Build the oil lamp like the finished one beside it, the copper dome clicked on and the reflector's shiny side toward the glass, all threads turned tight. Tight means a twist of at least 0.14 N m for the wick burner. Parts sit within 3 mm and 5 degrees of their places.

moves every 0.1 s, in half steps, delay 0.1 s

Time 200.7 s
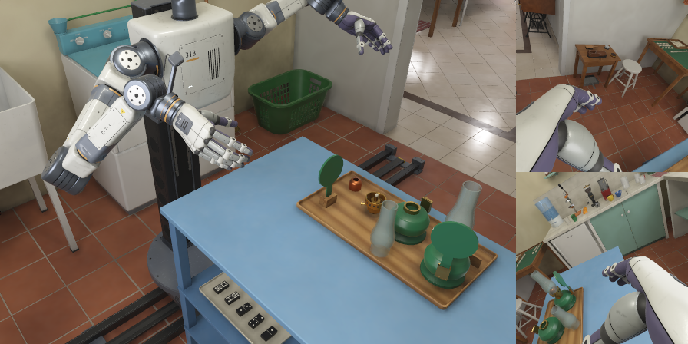C537 R488631456585547525526504404096t515488623i521606624m504606625r487607622l472604602e381667475 L588632585535564432416490447096t515512623i521394624m504394625r487393622l472396602e546615685

hold
B500500496
B500502486
B500503472
B500505458
B500506447
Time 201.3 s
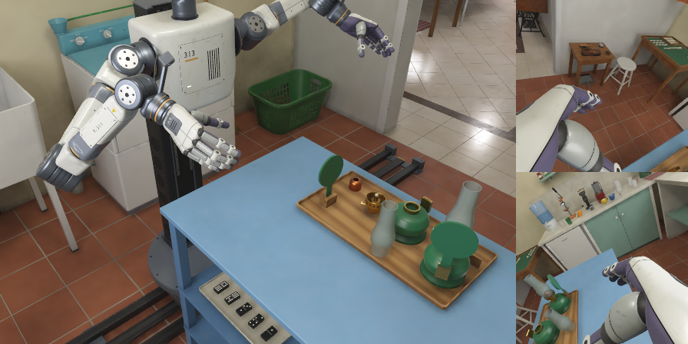C537 R480631454586547520521504402096t515488623i521606624m504606625r487607622l472604602e377667478 L587632577532564430413490451096t515512623i521394624m504394625r487393622l472396602e550615681

B499508437
B499508429
B499509425
B498509424
B497509426
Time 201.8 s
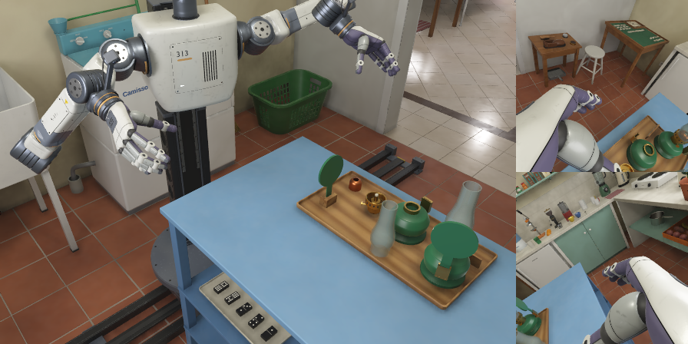C537 R442631450588547496494504400096t515488623i521606624m504606625r487607622l472604602e348667503 L579632540511565425403490477096t515512623i521394624m504394625r487393622l472396602e572615648

B498508430
B498507437
B497505445
B497504457
B499503470
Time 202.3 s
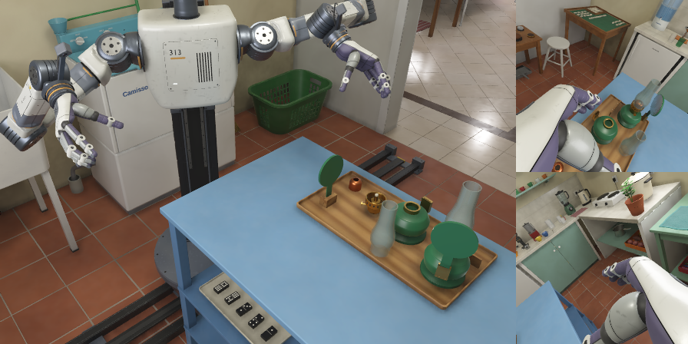C537 R412631456585547477472504404096t515488623i521606624m504606625r487607622l472604602e331667528 L564632513495565424401490498096t515512623i521394624m504394625r487393622l472396602e582615620

B499502485
hold
hold
hold
hold
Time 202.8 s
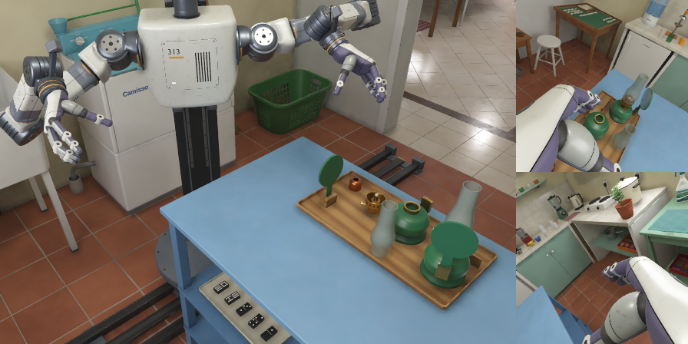C537 R408631457585547475470504405096t515488623i521606624m504606625r487607622l472604602e330667531 L563632511493564424401490501096t515512623i521394624m504394625r487393622l472396602e582615617

hold
hold
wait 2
Lr500503501
Li501500500m501500500r500525500l501510505
Li502500500m502500500r501555484l504540505
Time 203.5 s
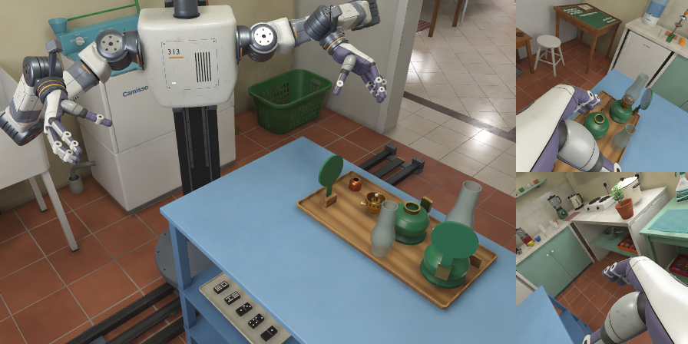C537 R408631457585547475470504405096t515488623i521606624m504606625r487607622l472604602e330667531 L563632511493564424401490501096t515512623i521394624m504394625r487394622l472396602e582615617

Lr502559458l507562484
Li502500500r502539446l506552457
Ll503525456
Lr501502484l500503475
Lr501500496l500500493
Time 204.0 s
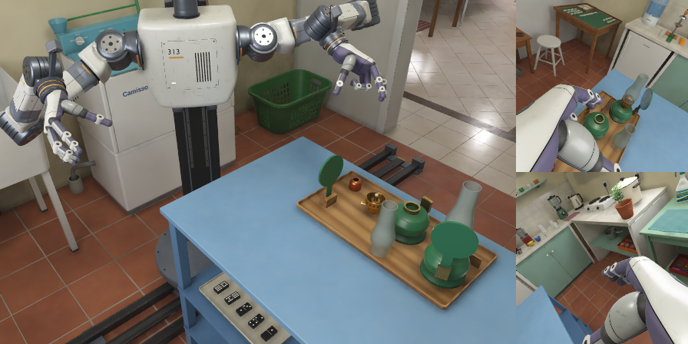C537 R408631457585547475470504405096t515488623i521606624m504606625r487607622l472604602e330667531 L563632511493564424401490501096t515512623i524395624m506394625r490460570l479462570e582615617

L501504499t500494501i500509501m500507500l501500495
L506516497506500500500t500488501i500514501m500512500
L511534497513500498500t500487501m500512500
L520560491523502496500t500494500i500504500m500505500
L528582488531502496500
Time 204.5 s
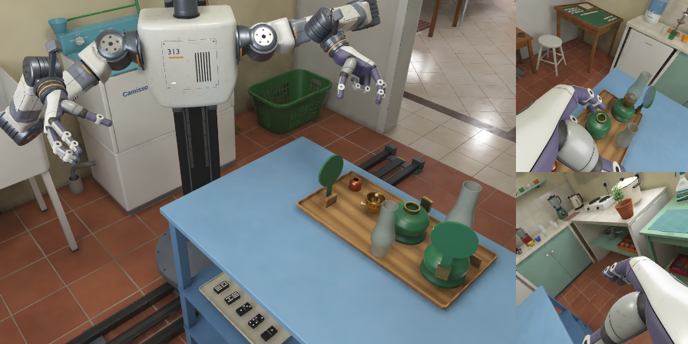C537 R408631457585547475469504405096t515488623i521606624m504606625r487607622l472604602e330667531 L564636510493569428400491501078t515500624i524408625m506406625r491460567l479461560e583616615

L534598485537502496500t500490501i500505500m500505500r499500498l500499499
L535604483538500495500t500498500i499500500m501500500r499500500l500499500
L535608483538502495500t500489500i500504500m500505500r500500499l500500499
L535608483538502495500t500503500i500498500m501500500r500500501l500500501
L535606483538502495500m500501500
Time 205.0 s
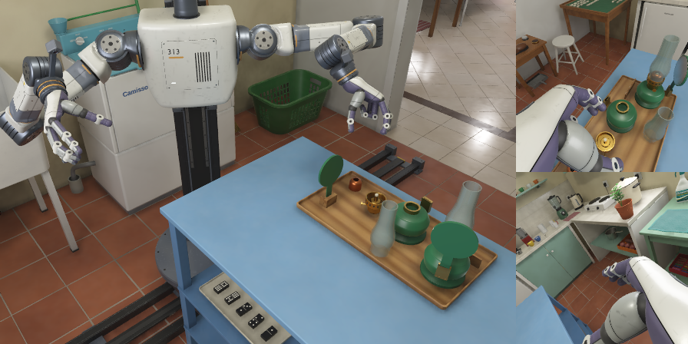C537 R408631457585547475469504405096t515488623i521606624m504606625r487607622l472604602e330667531 L572662507494588452400494501068t515492625i523411626m506409625r490460566l479461559e586634603

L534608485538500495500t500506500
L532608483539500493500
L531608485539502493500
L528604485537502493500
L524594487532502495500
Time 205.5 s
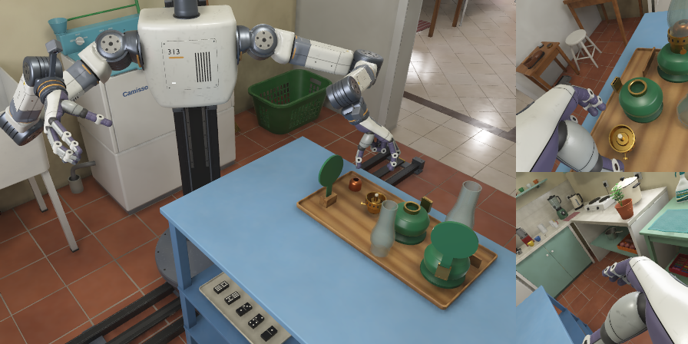C537 R408631457584547475469504405096t515488623i521606624m504606625r487607622l472604602e330667531 L581689505498599484400498501074t515498625i524409626m506409625r490460566l479461560e583655590

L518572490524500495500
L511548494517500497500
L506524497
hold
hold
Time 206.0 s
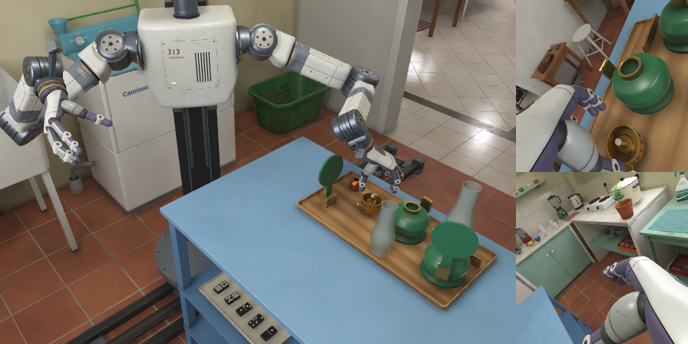C537 R408631457585547475469504405096t515488623i521606624m504606625r487607622l472604602e330667531 L584703503500600500400500501074t515498625i524409626m506409625r490460566l479461560e580661584

hold
L490494496500494500500
L477490492500488500500
L461490486500482500500e486516459
L451496482500478500500e489498451
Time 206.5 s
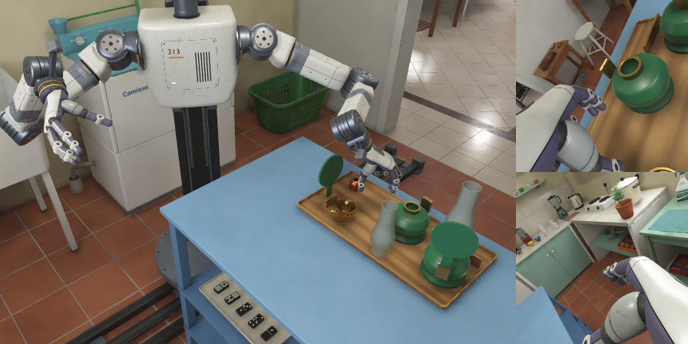C537 R408631457585547475469504405096t515488623i521606624m504606625r487607622l472604602e330667531 L581702503500600500400500496074t515498625i524409626m506409625r490460566l479461560e578664580

L451502482500478500500e497470448
L459508486500480500500e503458456
L474508492500486500500e503466470
L487506496e501484484
hold
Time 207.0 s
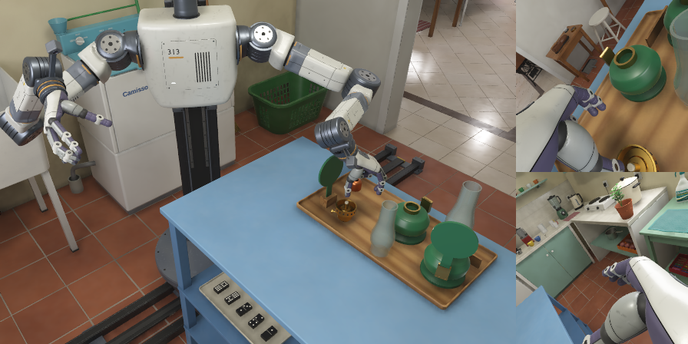C537 R408631457585547475469504405096t515488623i521606624m504606625r487607622l472604602e330667531 L572703499501600500402501480074t515498625i524409626m506409625r490460566l479461560e578657570

hold
hold
L490498496e500490492
L479496494e498484482
L463496487e495478470
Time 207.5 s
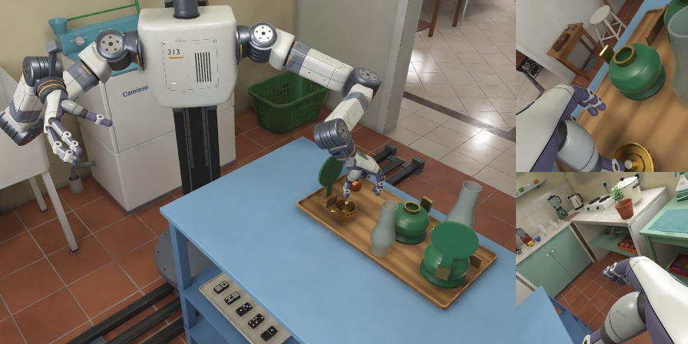C537 R408631457585547475469504405096t515488623i521606624m504606625r487607622l472604602e330667531 L571703499500600500402500480074t515498625i524409626m506409625r490460566l479461560e578657570

L454500484e492476462
L459500486e492480468
L469502490e492490476
L484502496e495496487
hold
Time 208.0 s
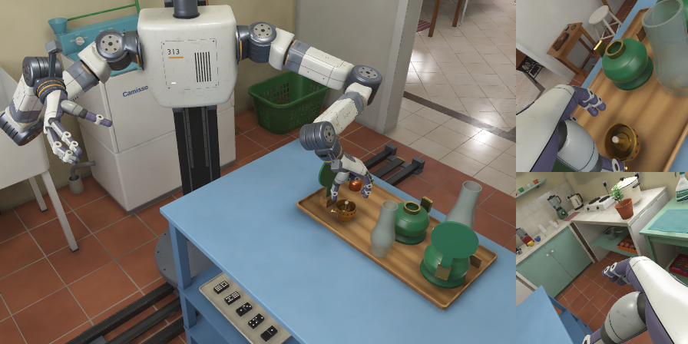C537 R408631457585547475469504405096t515488623i521606624m504606625r487607622l472604602e330667532 L561702495501600500402500480074t515498625i524409626m506409625r490460566l479461560e577652562

hold
hold
hold
L499518499t500497500i500504500m500505500e498498496
L499536499e498498496
L499546499501498501500t500497500i500504500m500505500e497502494
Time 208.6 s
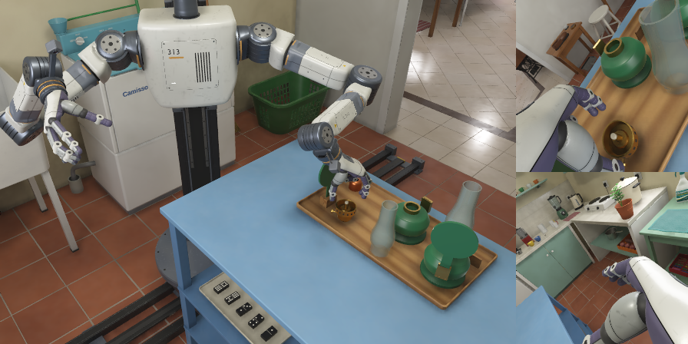C537 R408631457585547475469504405096t515488623i521606624m504606625r487607622l472604602e330667531 L561703495500600500402500480073t515497625i524409626m506410625r490460566l479461560e577652562

L499544499t500497500i500504500m500505500e496508496
L500536500t500497500i500504500m500505500
L500524500t500497500i500504500m500505500
L500512500t500497500i500505500m500505500
Lt500497500i500505500m500505500
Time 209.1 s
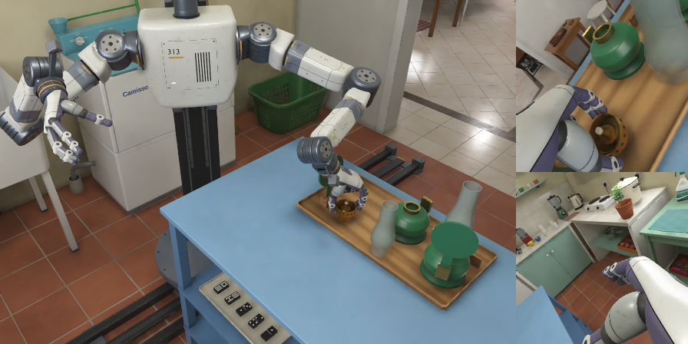C537 R408631457585547475470504405096t515488623i521606624m504606625r487607622l472604602e330667531 L561713495500600500402500479060t515492625i524417626m506419625r490460566l479461560e576653561

Lt500497500i500505500m500505500
Lt500496500i500505500m500502500
Lt500501500i500505500m500499500
L501500501t500498500i500501500m500502500
Lt500491499i500503499m500505498r500500498l500500498
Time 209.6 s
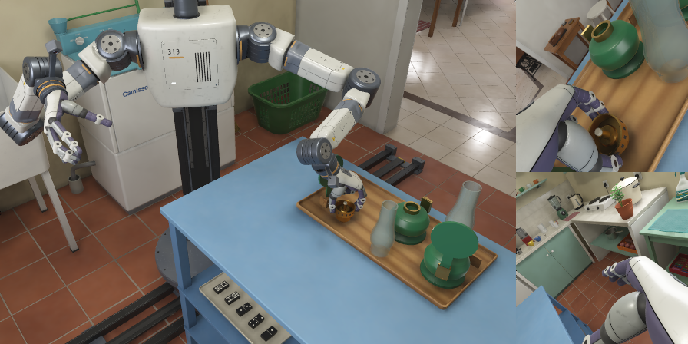C537 R408631457585547475470504405096t515488623i521606624m504606625r487607622l472604602e330667531 L561714495500600500402500480055t515492625i524423626m506422626r490460566l479461560e576653561

Lt501483498i499506499m500509498r500500497
Lt501481498i499508499l501500497
Lt501481498i499510499m500510498r500500497
Lm500511498r500500497l501499497
L500496500r500500497
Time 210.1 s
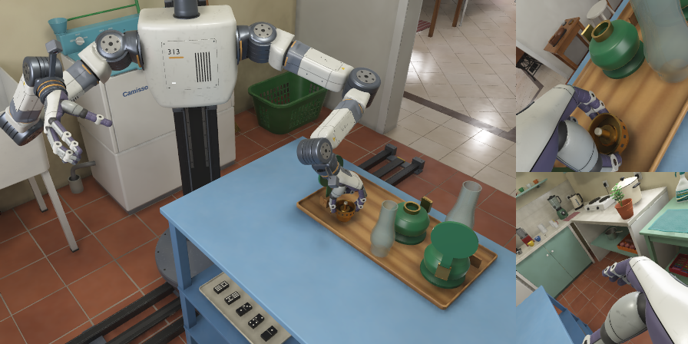C537 R408631457585547475469504405096t515488623i521606624m504606625r487607622l472604602e330667531 L561714495500600500402500480051t516489624i524423625m506423625r490460563l479461557e576653561

L501488499m500510498r500500497l500500498
L508474497500498500500r500500497l500500498
L521458492500496500500
L542446487500490500500r500499497l500499498
L562436481500484500500
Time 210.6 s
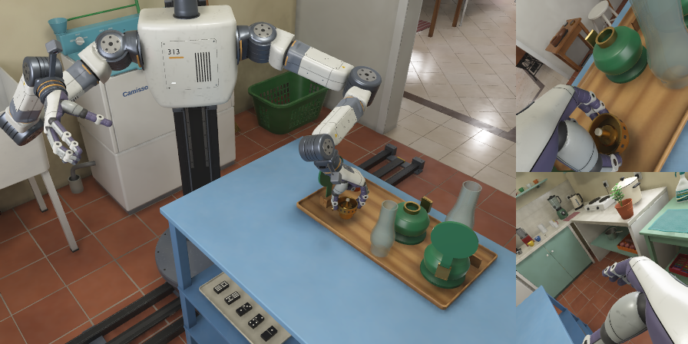C537 R408631457585547475469504405096t515488623i521606624m504606625r487607622l472604602e330667531 L563709495500600500402500478051t516490624i524423625m506424626r490460559l479460553e576652562

L577434476500480500500
L584430472500478500500r500499499l500499499
L588436470500478500500
L591438470499478499500e495468479
L590452472499480499500r500498499
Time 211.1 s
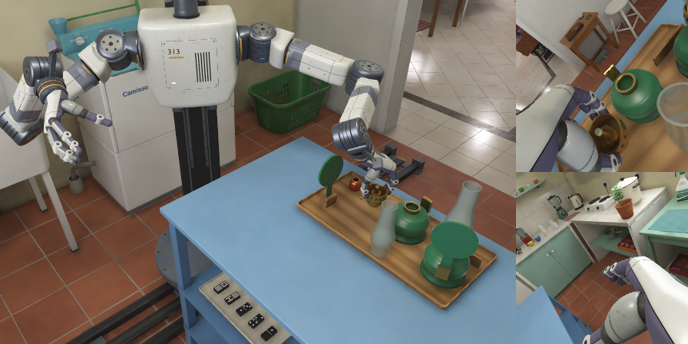C537 R408631457585547475469504405096t515488623i521606624m504606625r487607622l472604602e330667531 L584692488499600501408499461051t516490624i524423625m506424626r490459557l478458551e576644559

L588468473499480499500
L576488478500484500500
L555502483500488500500
L531510491500492497500
L513510495
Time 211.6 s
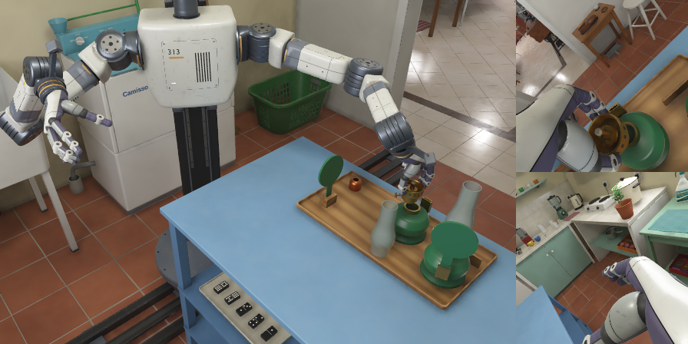C537 R408631457584547475469504405096t515488623i521606624m504606625r487607622l472604602e330667531 L602687483498600500414499448051t516490624i524423625m506424626r490457556l478458551e573642552

hold
L499502499
hold
hold
hold
L499500501
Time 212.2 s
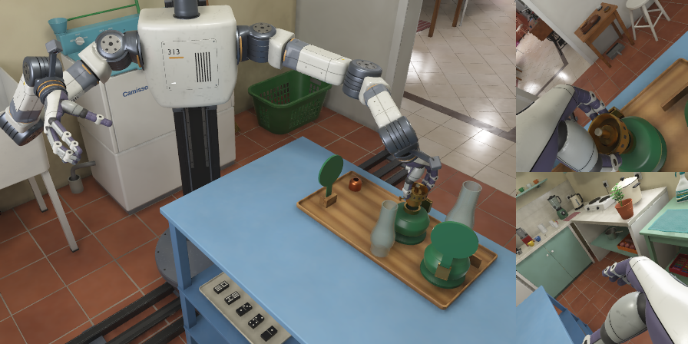C537 R408631457585547475469504405096t515488623i521606624m504606625r487607622l472604602e330667531 L603688482500600500415500447051t516490624i524423625m506424626r490457556l478458551e573642552

L500502503501500501500
L500508503
L500512500
L500514500
L500512500
L500510500
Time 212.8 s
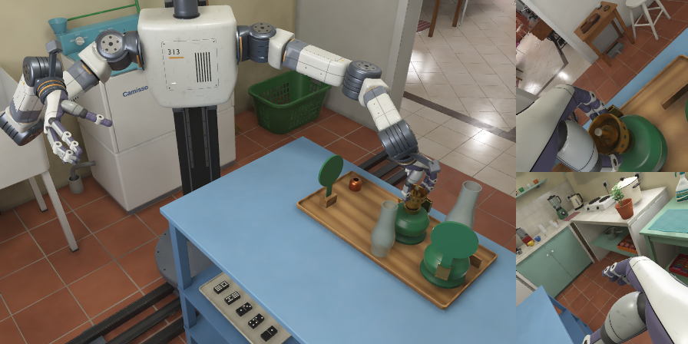C537 R408631457585547475469504405096t515488623i521606624m504606625r487607622l472604602e330667531 L603691483499600501415500447051t516490624i524423625m506424626r490457556l478458551e573643552

L500508500
hold
hold
L501502499501540501500
L501502499501578501500e539492567
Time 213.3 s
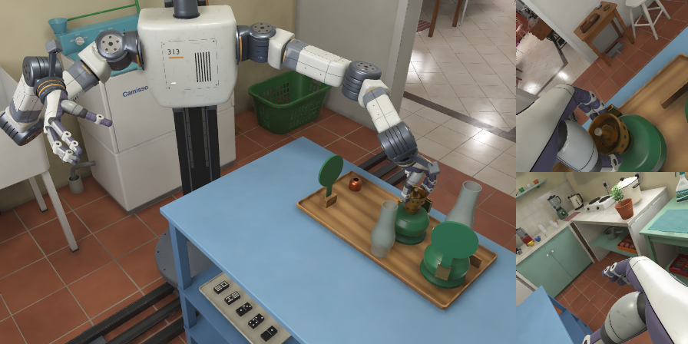C537 R408631457585547475470504405096t515488623i521606624m504606625r487607622l472604602e330667531 L603691483499600501411500454051t515489624i524423625m506424626r490457556l478458551e574643553

L501504499500608500500
L501504499500616500500
L499504499500620500500
L499504499499620501500e531480598
L499504499499616501500
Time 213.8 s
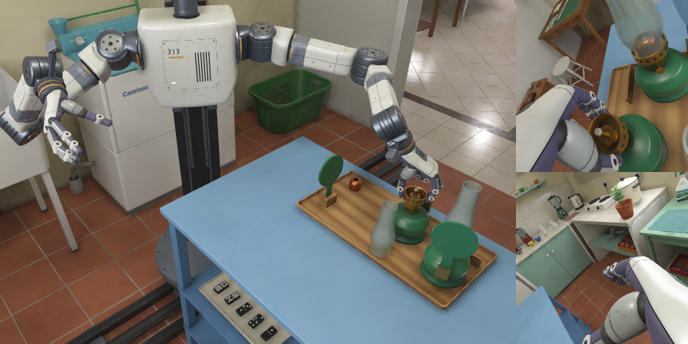C537 R408631457585547475470504405096t515488623i521606624m504606625r487607622l472604602e330667532 L603692482501600502412500547051t516489624i524423625m506424626r490457556l478458551e584640577

L497504500499610501500
L497502500499602501500
L499502499499594501500
L500502500499588501500
L499504501500586500500
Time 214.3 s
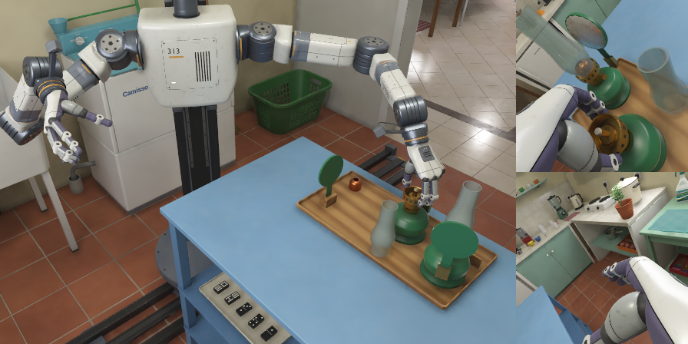C537 R408631457585547475470504405096t515488623i521606624m504606625r487607622l472604602e330667532 L602692482501600500477500597051t516489624i524423626m506424626r490457556l478458551e586638586

L499504501500586500500
L499504501500588500500
L499504501499594501500e487514435
L499504501500598500500
L499502501500590500500
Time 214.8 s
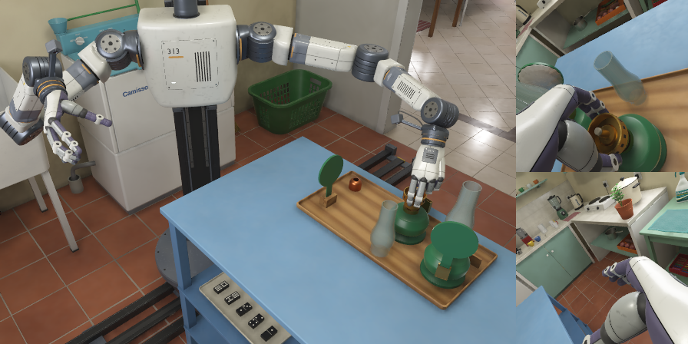C537 R408631458585547475469504405096t515488623i521606624m504606625r487607622l472604602e330667532 L602692482501600499544501590051t516489624i524423626m506424626r490457556l478458551e584641579

L499502501501574501500
L500502503501546501500
hold
L501502501t499481498r499500500
hold
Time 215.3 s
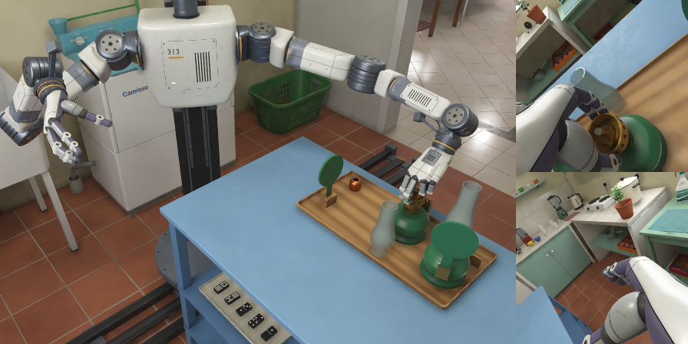C537 R408631457585547475469504405096t515488623i521606624m504606625r487607622l472604602e330667532 L602692482500600498578501562051t516489624i524423626m506424626r490457556l478458551e578642561

hold
L501502501500498500500t500490499i499505499m500506498
Lt500499500i500501500m500501500
L501500501500496500500t500502500i500498500m500498500r501500500
L503500500500490500500t501504500i500496500m500496500
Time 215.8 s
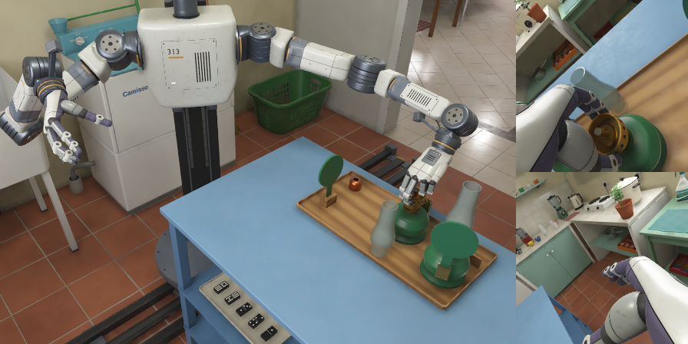C537 R408631457585547475470504405096t515488623i521606624m504606625r487607622l472604602e330667532 L602692482500600498577501564054t515491624i524422626m506422626r490457556l478458551e578642562

L503500500501460499500t501507500i500491500m500490500r500501502l500500501
L501500501501426501500t500505500i499491500l501502503
L499498501499408501500t499500500i500495500m500495500r500502506l501503504
L499496501499408501500r500501504l501502505
L497498500499410501500t500497500i500501500e518470566
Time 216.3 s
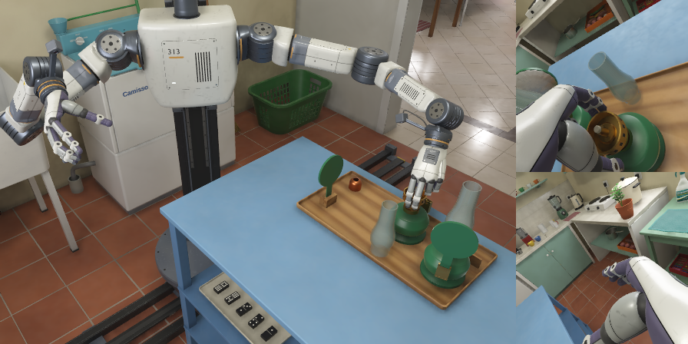C537 R408631458585547475470504405096t515488623i521606624m504606625r487607622l472604602e330667532 L602692482501600500531500595067t515495624i524413626m506413626r490459561l479461556e584641580

L497498497499412501500r500500502l500500503
L499500499499414501500t500499500r500500502
L497500500500414500500r500500502l500500502
L500500500500412500500r500500502
L501498499500408500500r500500502
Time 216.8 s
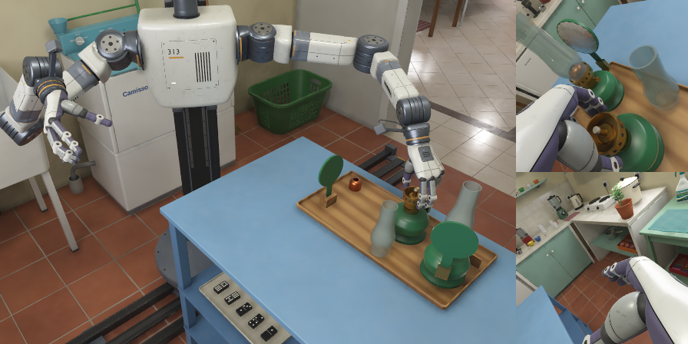C537 R408631458585547475469504405096t515488623i521606624m504606625r487607622l472604602e330667531 L602692482500600501459500591065t515493624i524413626m506413626r490459564l478461559e586637587

L501500499500402500500
L501500499500392500500r500501501
L501500499500384500500
L500498500500378500500r500500501
L500498500500378500500e463514394
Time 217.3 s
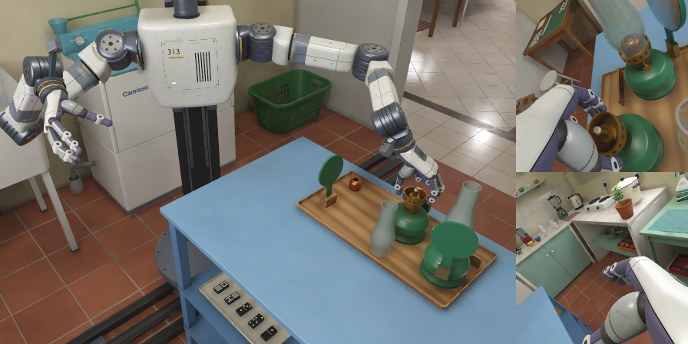C537 R408631458585547475469504405096t515488623i521606624m504606625r487607622l472604602e330667531 L602692482499600499402500522065t515493624i524413626m506413626r490460566l478461559e582641572

L500500500503380500500
L500502500503380500500
L499502501501380501500
L497502503501406501500
L494502503503448503500
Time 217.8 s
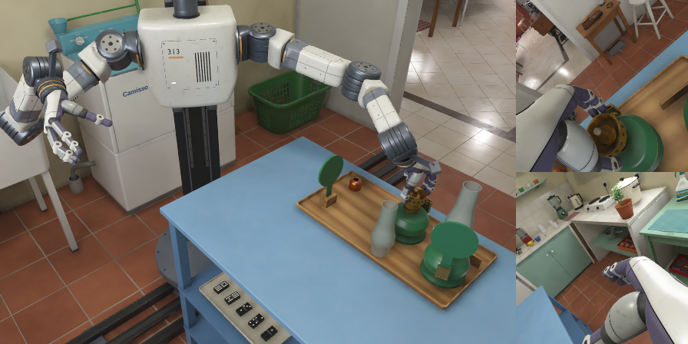C537 R408631457584547475469504405096t515488623i521606624m504606625r487607622l472604602e330667532 L602692482500600499427499432065t515493624i524413626m506413626r490460566l478461559e570643547

L497500503
hold
hold
hold
hold
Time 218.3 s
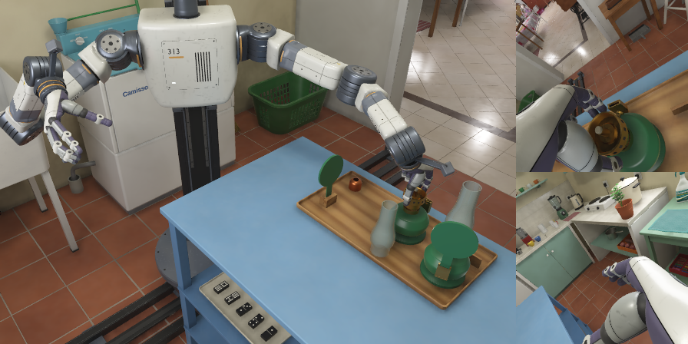C537 R408631458585547475469504405096t515488623i521606624m504606625r487607622l472604602e330667532 L602692483499600500432499427065t515493624i524413626m506413626r490460566l478461559e568643545

L500500500500492500500t500495500i500504500m500505500
L500500500500486500500e491490486
L500500500500482500500t500495500i500504500m500505500
L500500500500486500500t500496500i500505500m500505500
L500500500500492500500t500501500m500506500
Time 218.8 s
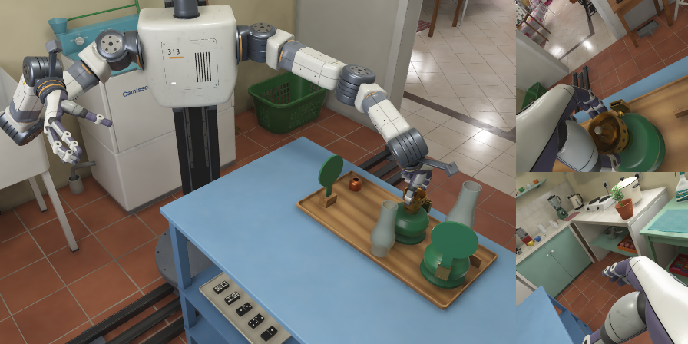C537 R408631457585547475469504405096t515488623i521606624m504606625r487607622l472604602e330667531 L602692483499600500439500421056t515489624i524418626m506418626r490460566l478461559e566642543

L501500499500504500500i500505500m500501500
L501502499500538500500t501494500i500502500m500503499r500500499
L500504500500574500500t501486499i499505499m500506498r500500497l501499498
L500504500500600500500t501481498i499508499m500509498
L501502501500612500500t501483498m500509498r500500497l501500497
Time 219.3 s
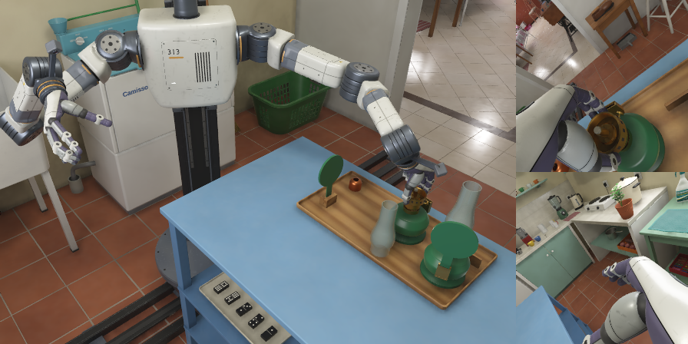C537 R408631457585547475470504405096t515488623i521606624m504606625r487607622l472604602e330667531 L602692482499600500413500451052t515487624i523420625m506421625r490459564l479460558e573643553

L501502501500618500500t501482498i499510499m500510498r500500497l500500498e556486607
L501502501500618500500l500500498
L500502500500618500500r500500497l500500498
L500502500501618501500
L500502500501614501500t499482497r500500497l500499498
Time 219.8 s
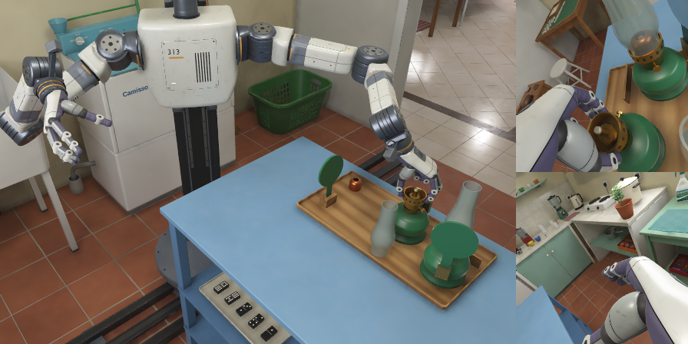C537 R408631457585547475470504405096t515488623i521606624m504606625r487607622l472604602e330667531 L602692482500600501408500540051t516487625i523421625m506421625r490460560l479460555e583640573

L501502499500610500500
L500502500499600501500r500499497l500499498
L503502500499592501500
L503502500500586503500e502492504
L503502500500584503500i500509499r499499499l500499499
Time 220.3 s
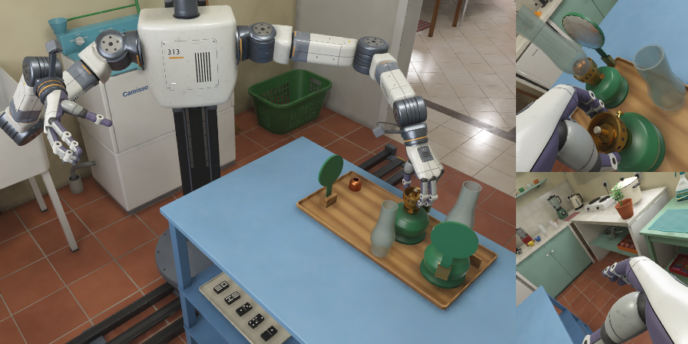C537 R408631457585547475470504405096t515488623i521606624m504606625r487607622l472604602e330667531 L602692482502600501472499596051t515487624i523421625m506421625r491459557l478459552e586638587

L503502500501584501500
L503502500501586501500
L503502500501594501500r500498499l500500499
L501502499501598501500
L501502499501590501500
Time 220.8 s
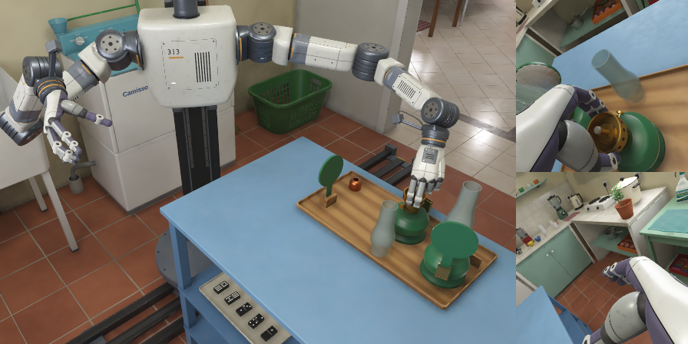C537 R408631458585547475469504405096t515488623i521606624m504606625r487607622l472604602e330667531 L602692482502600500546498589051t515487624i524421625m506421625r490457556l478458551e584640579

L500502497501572501500
L499502499501544501500
hold
L500500500501504501500
hold
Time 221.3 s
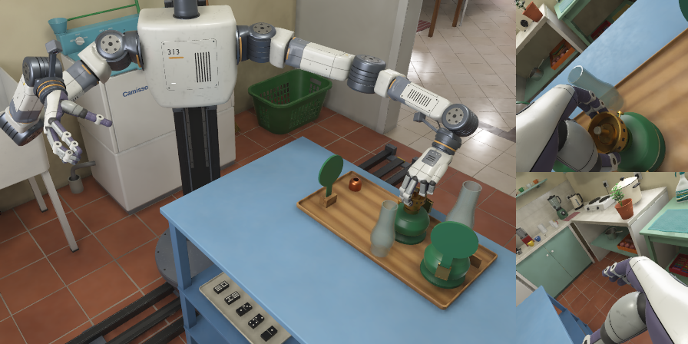C537 R408631457585547475470504405096t515488623i521606624m504606625r487607622l472604602e330667531 L602692482502600499579499562051t515488624i524421625m506421625r490456556l478458551e578642561

hold
Lt500490499i499505499m500505499
L499502499501498499500t500499500i500501500m500501500
L500502497500496500500t500502500i500498500m500498500
L501502499500488500500t500503500i500495500m500496500
L503502500500458500500t500505500i500492500m500492500r500501502l500501501
